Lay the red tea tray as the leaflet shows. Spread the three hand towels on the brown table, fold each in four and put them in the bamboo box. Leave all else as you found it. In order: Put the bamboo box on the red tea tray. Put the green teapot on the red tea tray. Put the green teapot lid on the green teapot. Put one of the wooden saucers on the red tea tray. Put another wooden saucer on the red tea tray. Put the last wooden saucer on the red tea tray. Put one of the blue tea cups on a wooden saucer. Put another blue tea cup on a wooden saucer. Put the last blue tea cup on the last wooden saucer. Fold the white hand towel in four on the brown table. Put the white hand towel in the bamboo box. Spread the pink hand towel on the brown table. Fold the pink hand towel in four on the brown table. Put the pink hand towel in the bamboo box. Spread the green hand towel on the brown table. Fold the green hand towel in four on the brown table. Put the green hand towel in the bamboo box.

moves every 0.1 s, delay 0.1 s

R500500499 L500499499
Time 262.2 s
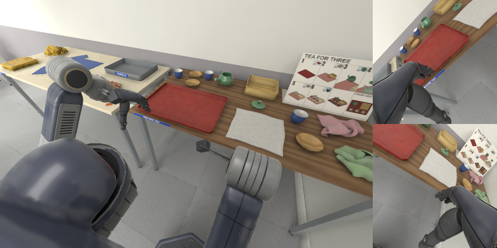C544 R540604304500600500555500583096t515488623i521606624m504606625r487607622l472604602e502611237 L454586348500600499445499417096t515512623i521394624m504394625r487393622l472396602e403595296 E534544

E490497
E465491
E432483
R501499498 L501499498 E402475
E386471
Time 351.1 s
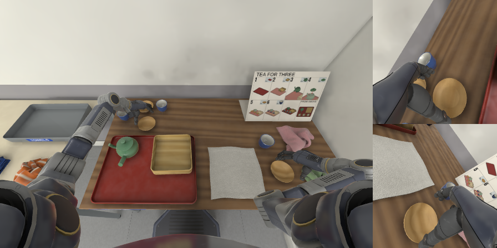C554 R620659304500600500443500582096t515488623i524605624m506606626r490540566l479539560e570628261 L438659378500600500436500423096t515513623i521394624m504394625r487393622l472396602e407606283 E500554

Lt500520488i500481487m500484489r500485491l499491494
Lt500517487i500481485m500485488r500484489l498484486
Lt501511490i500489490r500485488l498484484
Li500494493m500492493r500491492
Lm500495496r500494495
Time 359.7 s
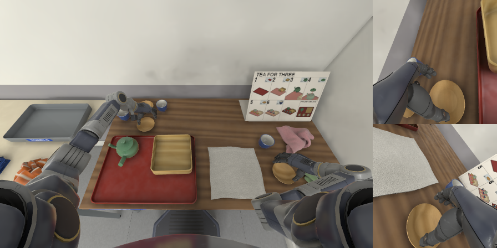C554 R619668305499600502443497582090t515494625i521600626m504599625r488600621l472598606e568629259 L442665377488599499420490440087t515504625i524402626m506401625r490460566l478461559e410604290 E500554

L504497498499510506500t500496500i500505500m500505500
L504498497498511506500t500496500i500504500m500505500
L505498497498511506500t500496500i500504500m500505500
L505498497498510506500t500496500i500505500m500505500
L504497497498510507500t500496500m500505500
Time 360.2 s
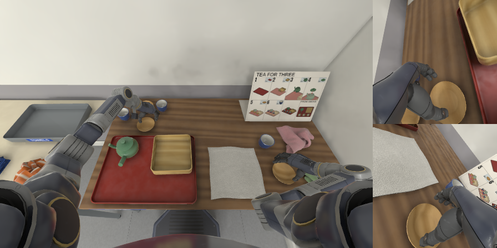C554 R619668305499600502443497582090t515494625i521600626m504599625r488600621l472598606e568629259 L444664376476597499411478460073t515497625i524409626m506409625r490460566l478461559e412600295 E500554

L504497497498511507500t500496500i500504500m500505500
L505498497498511506500t500496500i500505500m500505500
L504498498498510506500t500496500m500505500
L504498497498510506500t500496500i500505500m500505500
L505498497498510506500t500496500i500505500m500505500e507491509
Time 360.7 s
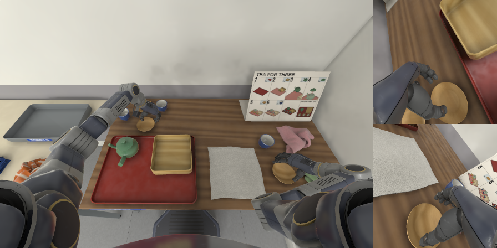C554 R619668305499600502443497582090t515494625i521600626m504599625r488600621l472598606e568629259 L446663375465594501408466478061t515492625i524416625m506416625r490460566l478461559e416596300 E500554

L504497497498510506500t500496500i500505500m500505500e507491510
R500499499 L504497497498511506500t500496500i500505500m500505500e509493509
L505498497498511506500t500496500i500505500m500505500e510494508
L504498497498510506500t500491500i500505500m500505500e509494507
L504498496499510506500t500496500i500505500m500504500e508495507
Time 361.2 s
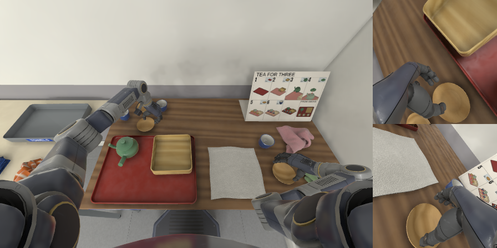C554 R619668304499600502443497582090t515494625i521600626m504599625r488600621l472598606e568629259 L448662374454589506411454499046t515485625i524424626m506425625r490460566l478461559e420592304 E500554

L504498496498511506500t500496500i500505500m500505500
L504500497498511506500t500496500i500505500m500504500
L503503498499509505500i500505500m500505500
L502506497499507504500t500495500
L501511497499504503500t500495500i500503500m500503500
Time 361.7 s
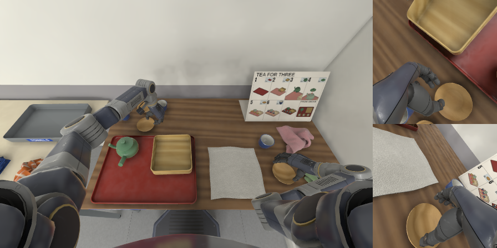C554 R619668304499600502443497582090t515494625i521600626m504599625r488600621l472598606e568629259 L450662374447584513418445517031t515478625i524432626m506432625r490460566l478461559e424590307 E500554

L500515498t500498500i500501500m500501500
L500516499t500495499i500503499m500503499
L500515499t500497500i500501500m500501500
L499513498t500496499i500502499m500502499
L499509499t500499500i500500501m501500500
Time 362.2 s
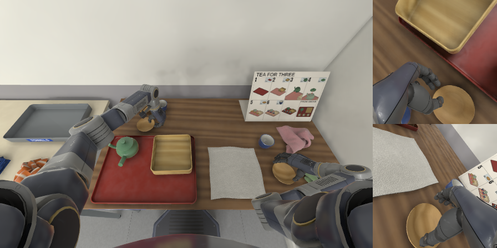C554 R619668304499600502443497582090t515494625i521600626m504599625r488600621l472598606e568629259 L451669373445582514420443521022t515473624i524436625m506435625r490460566l478461559e428592308 E500554

L500505499
Li500499500
hold
L499499499
hold
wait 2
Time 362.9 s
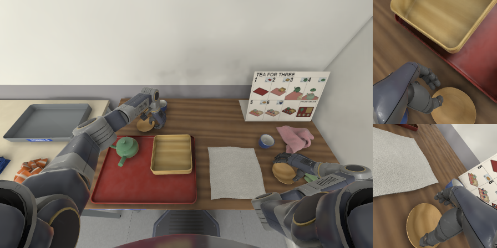C554 R619668304499600502443497582090t515494625i521600626m504599625r488600621l472598606e568629259 L451672373445582514420443521020t515471624i524436625m507436625r490460566l478461559e430593308 E500554

L499500499
L499502499
L500503498
L500503498
L500502499
L500502499
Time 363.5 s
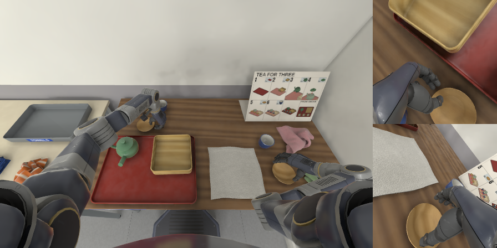C554 R619668304499600502443497582090t515494625i521600626m504599625r488600621l472598606e568629259 L450674373445582514420443521020t515471624i524435625m507436625r490460566l478461559e430594308 E500554

L499503498
L499503498
L499503499
L500502499
L500502499
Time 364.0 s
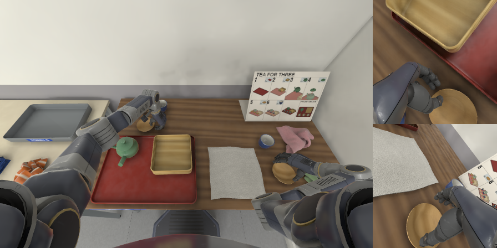C554 R619668304499600502443497582090t515494625i521600626m504599625r488600621l472598606e568629259 L451675373445582514420443521020t515471624i524435625m507436625r490460566l478461559e432594308 E500554

L499502499
L499503499
L499499499m499499501
hold
Lm499498501
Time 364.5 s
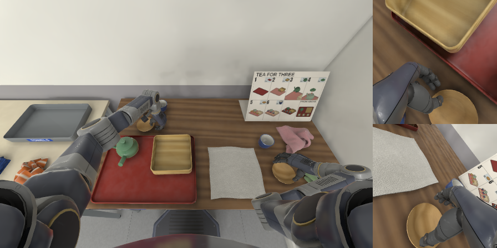C554 R619668305499600502443497582090t515494625i521600626m504599625r488600621l472598606e568629260 L451676374445582514420443521019t515471624i524436625m506436625r490460566l478461559e432594308 E500554

hold
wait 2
L497500499m501499500
L495500500
L494500500
L494500500
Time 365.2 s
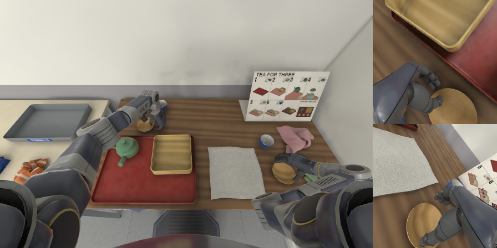C554 R619668305499600502443497582090t515494625i521600626m504599625r488600621l472598606e568629260 L450676374445582514420443521020t515471624i524436625m506436625r490460566l478461559e432594308 E500554

L494500500m500499501
L494500500
L494500500
L494500500
Lm500499500
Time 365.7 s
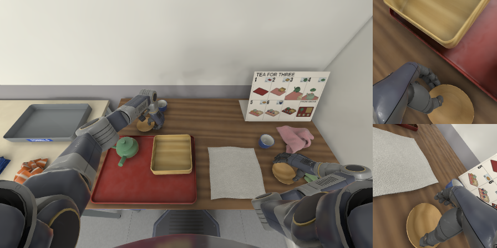C554 R619668305499600502443497582090t515494625i521600626m504599625r488600621l472598606e568629260 L447676374445583514420444521020t515471624i524436625m507436626r490460566l478461559e431594308 E500554

hold
hold
Lt500496500i500503500m500505500
hold
Lt500496500i500504500m500505500
Lt500496500i500504500m500506500
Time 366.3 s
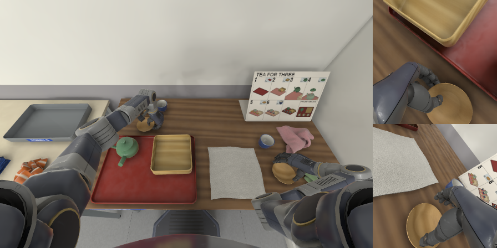C554 R619668305499600502443497582090t515494625i521600626m504599625r488600621l472598606e568629259 L446676374445582514420443521014t515468624i524438625m507439626r490460566l478461559e431594308 E500554

Lt500496500i500504500m500505500
Li500504500m500506499
Lt500496500i500504500m500506499
Lt499496500i500504500
Lt499496500i500504500m499500500
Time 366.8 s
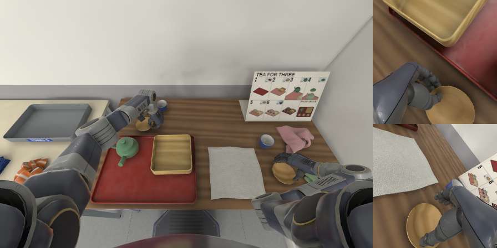C554 R619668304499600502443497582090t515494625i521600626m504599625r488600621l472598606e568629259 L447676374445582514420443521003t516463624i524443625m507447625r490460566l478461559e431594308 E500554

Lt500501500i500504500
Lt500497499i499500500m500502499
Lt501493498i499501499m500506498r500500499l500500499
Lt501488496i499503498m500506497r500500497l501500497
Lt501488496i499504498m499506497
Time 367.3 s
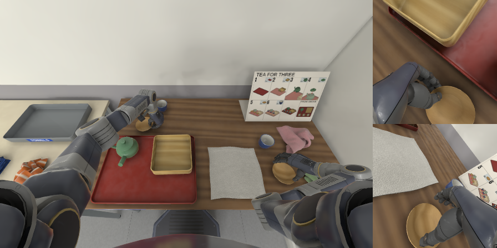C554 R619668304499600502443497582090t515494625i521600626m504599625r488600621l472598606e568629259 L447676374445582514420443521000t515462624i523446625m506448625r490460566l478461559e431594308 E500554

Li499505498r500500497l501499497
L499499498r500500497l501500498
Ll500500498
Lr500500497l500500498
hold
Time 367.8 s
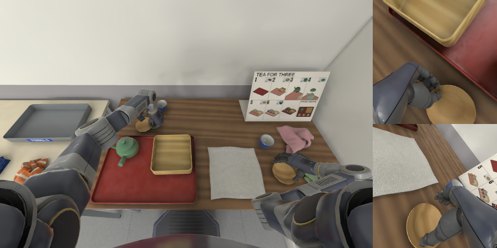C554 R619668304499600502443497582090t515494625i521600626m504599625r488600621l472598606e568629259 L447676374445582514420443521000t515460624i523447625m506448625r490460561l479460555e431594308 E500554

Lr500499497l500499498
hold
L499499499
L499497499m500506497r500499498l500499498
L500496499
L499495499
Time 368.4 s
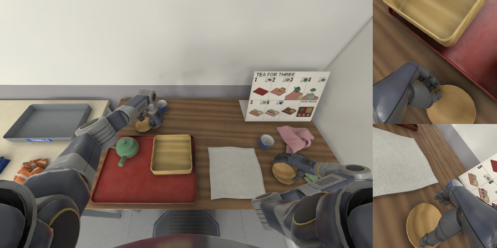C554 R619668304499600502443497582090t515494625i521600626m504599625r488600621l472598606e568629259 L446676374445582514420443521000t515460624i523447625m506448625r490459557l478459552e431594308 E500554

L499493499r499498499
L500492498
L500493498
L499493499
L499492499
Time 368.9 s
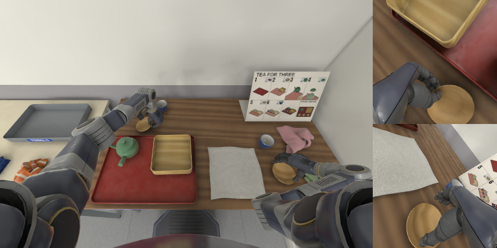C554 R619668304499600502443497582090t515494625i521600626m504599625r488600621l472598606e568629259 L447673374445582514420443521000t515460624i523447625m506448625r490457556l478458551e429593307 E500554

L500493499
L500495499
L499496499
hold
Lt500489496i500504499
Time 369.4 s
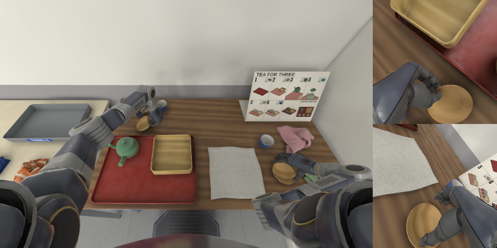C554 R619668304499600502443497582090t515494625i521600626m504599625r488600621l472598606e568629259 L446670374445582514420443521000t515460624i523447625m506449625r490457556l478458551e428593307 E500554

hold
hold
L500497498
L501495498
L501493498500500501500
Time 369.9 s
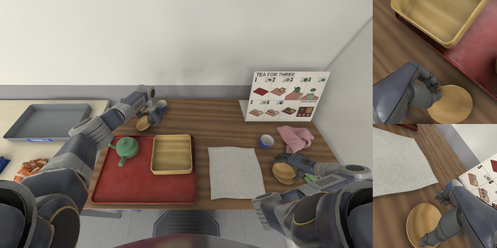C554 R619668304499600502443497582090t515494625i521600626m504599625r488600621l472598606e568629259 L446669374445582514420443521000t515460624i524447625m506449625r490457556l478458551e427593307 E500554

L500491498501500502500
L500490498
L501489498500500502500
L501488498500500502500
L502489498
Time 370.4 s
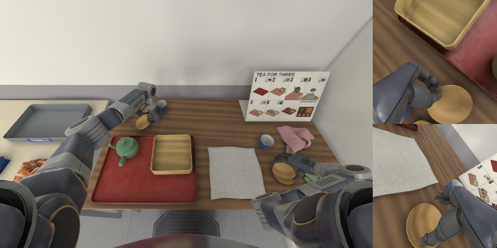C554 R619668304499600502443497582090t515494625i521600626m504599625r488600621l472598606e568629259 L447665374443581515421442520000t515460624i524447625m506449625r490457556l478458551e426592307 E500554

L501490498501500501500
L500492498
L500494498500500501500
L500495499
L500497499500500501500
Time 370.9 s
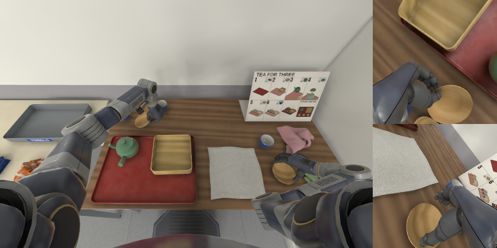C554 R619668304499600502443497582090t515494625i521600626m504599625r488600621l472598606e568629259 L448660374441580515423439520000t515460624i524447625m506449625r490457556l478458551e424590307 E500554

hold
hold
L503496496
L507491494
L511486492e497495501
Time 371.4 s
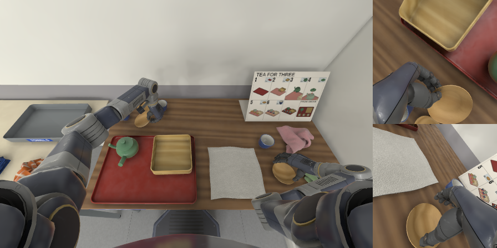C554 R619668304499600502443497582090t515494625i521600626m504599625r488600621l472598606e568629259 L448659373441579515424439520000t515460624i524447625m506449625r490457556l478458551e424590307 E500554

L515482490e497493502
L517480487
L517479485
L515482482
L511485479
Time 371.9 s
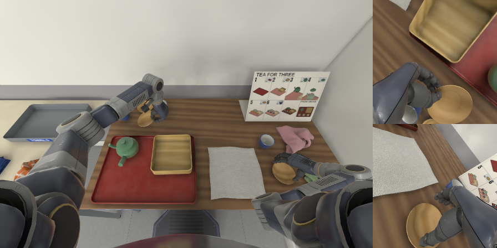C554 R619668304499600502443497582090t515494625i521600626m504599625r488600621l472598606e568629259 L457650368441579516424439520000t515460624i524447625m506449625r490457556l478458551e422588308 E500554

L507490475500499499500
L503493472500498499500
L500497469500497500500e486507489
L498499467500497500500e484507487
L497499466499498499500
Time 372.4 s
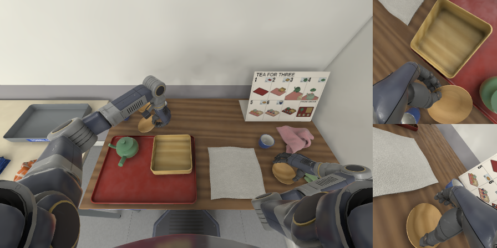C554 R619668304499600502443497582090t515494625i521600626m504599625r488600621l472598606e568629259 L460645356441579515423439518000t515460624i524447625m506449625r490457556l478458551e415591303 E500554

L497500466499498499500
L497500466500497500500
L498499466500497500500
L498499466499498499500
L497500466499498499500
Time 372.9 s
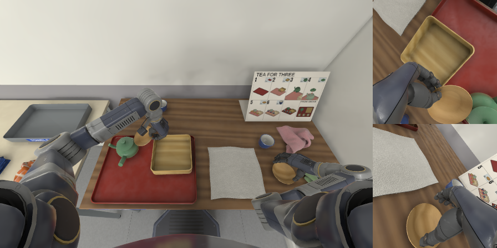C554 R619668305499600502443497582090t515494625i521600626m504599625r488600621l472598606e568629260 L459645336441580512421440514000t515460624i524447625m506449625r490457556l478458551e408597294 E500554

L497500466500498500500e490507483
L497499466500497500500e490506484
L497499466
L497500466499498500500
L497500466499497500500
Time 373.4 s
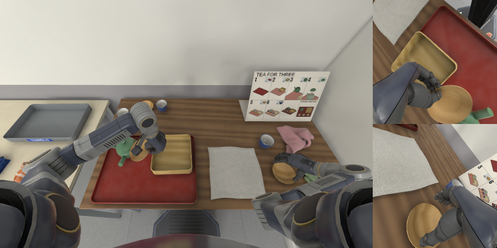C554 R619668305499600502443497582090t515494625i521600626m504599625r488600621l472598606e568629260 L458645318441581510420441511000t515460624i524447625m506449625r490457556l478458551e402602283 E500554

L498500467
L497499467500498499500
L496500467500497499500
L494501470
L491503473499498500500
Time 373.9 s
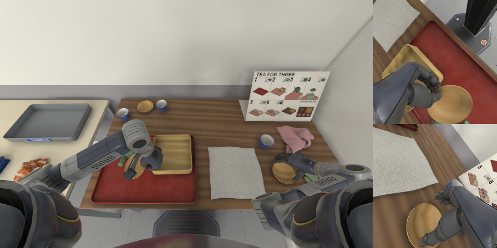C554 R619668305499600502443497582090t515494625i521600626m504599625r488600621l472598606e568629260 L457645302442581507419442508000t515460624i524447625m506449625r490457556l478458551e398606272 E500554

L487505478
L483506482500499500500
L479508486
L475510489m499505498
L472512493
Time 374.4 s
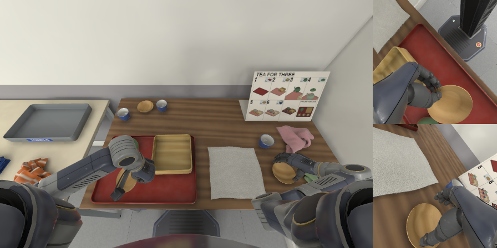C554 R619668305499600502443497582090t515494625i521600626m504599625r488600621l472598606e568629260 L450648290442581505419442506000t515460624i524447625m506449625r490457556l478458551e390603258 E500554

L470513495
L470513496
L470513496
L473516496
L478518497
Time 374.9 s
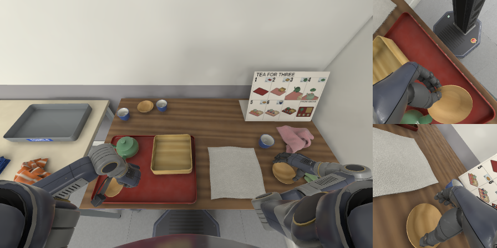C554 R619668305499600502443497582090t515494625i521600626m504599625r488600621l472598606e568629260 L433655286442581505419442506000t515460624i524447625m506449625r490457556l478458551e382593242 E500554

L487519498
L495519499
L500516500
L501511499
L500505499
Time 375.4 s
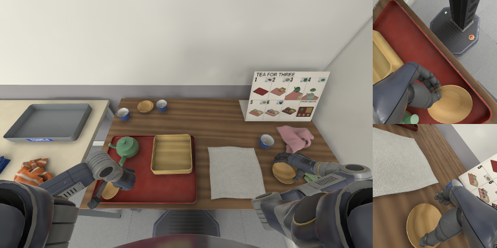C554 R619668305499600502443497582090t515494625i521600626m504599625r488600621l472598606e568629260 L427665286442581505419442507000t515460624i524447625m506449625r490457556l478458551e382591237 E500554

hold
hold
L500501499
L500502499
L500504499500500499500
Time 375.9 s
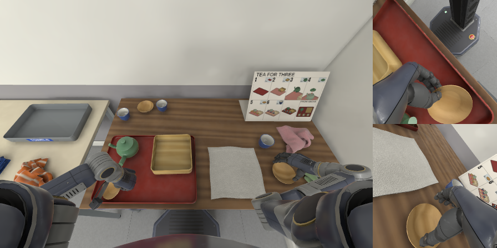C554 R619668305499600502443497582090t515494625i521600626m504599625r488600621l472598606e568629260 L427667286442581505419442506000t515460624i524447625m506449625r490457556l478458551e382592237 E500554

L501506499
L501507499499500499500
L500508500
L500508500
L500508499499499499500
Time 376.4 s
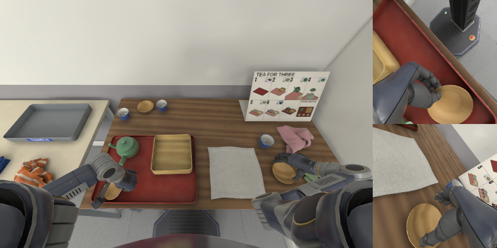C554 R619668305499600502443497582090t515494625i521600626m504599625r488600621l472598606e568629260 L427671286443582504418443507000t515460624i524447625m506449625r490457556l478458551e383593237 E500554

L500507499
L500505499
L500504499
L500503499
hold
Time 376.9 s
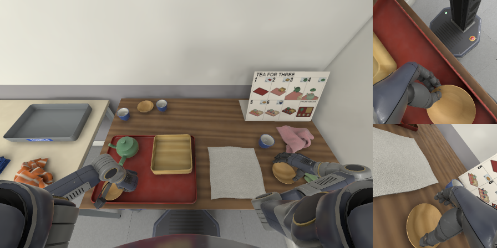C554 R619668305499600502443497582090t515494625i521600626m504599625r488600621l472598606e568629260 L427674286444583503418444507000t515460624i524447625m506448625r490457556l478458551e383594238 E500554

hold
hold
Lt500495499i499502499m500503499
Lt500499500i500501500m500501500
Lt500501500i500498500m500499500
Lt500502500i500497500m500497500
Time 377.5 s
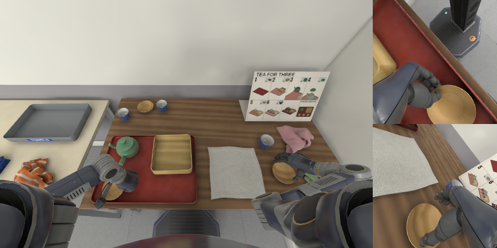C554 R619668305499600502443497582090t515494625i521600626m504599625r488600621l472598606e568629260 L427675286444583503418444507000t515461625i524446625m506448626r490457556l478458551e383594238 E500554

Lt500504500i500496500m500496500
Lt500508499i500492500m500490499r500501502l500501501
Lt500508500i500492500m500490499r501503503l501503503
Lr500501505l500501504
Lr500501503l500501503
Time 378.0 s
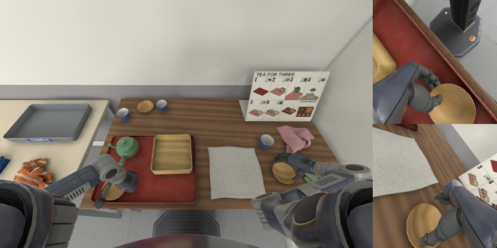C554 R619668305499600502443497582090t515494625i521600626m504599625r488600621l472598606e568629260 L427675286444583503418444507017t515469624i524437625m506437625r490459558l478460553e383594238 E500554

Lr500499505l500499504
Lr500501505l501501504
Lr500501505l501501504
hold
hold
